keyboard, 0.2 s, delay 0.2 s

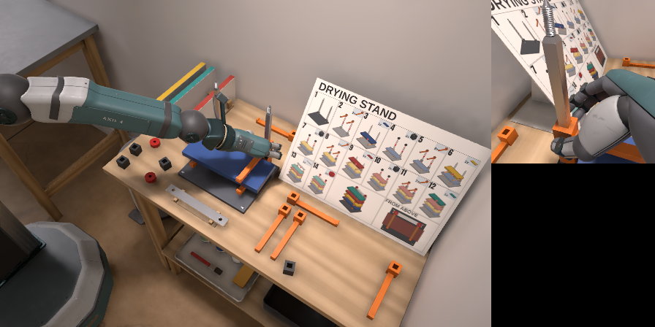R 62 758 650, 39 72 58, 83 0 -57, 37, tips 15 20 125, 24 72 126, 6 72 125. Base. Camera 874, 0 79 61, 100 -1 0

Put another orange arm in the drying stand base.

> a4 r7 s5 x1
